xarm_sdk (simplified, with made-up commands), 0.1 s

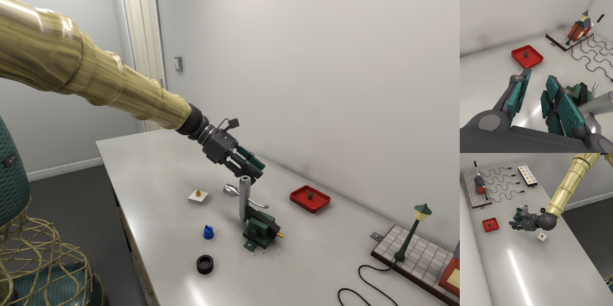R 879 -315 943, 67 -48 -57, -58 -81 -1, 30. Camera 655 -761 1225, 30 86 -42, 95 -32 1
arm.set_servo_cartesian([878.5, -315.0, 943.1, -179.3, -55.4, -36.4])
arm.set_gripper_position(224)

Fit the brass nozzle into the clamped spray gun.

arm.set_servo_cartesian([829.7, -297.5, 942.3, -179.8, -54.5, -35.6])
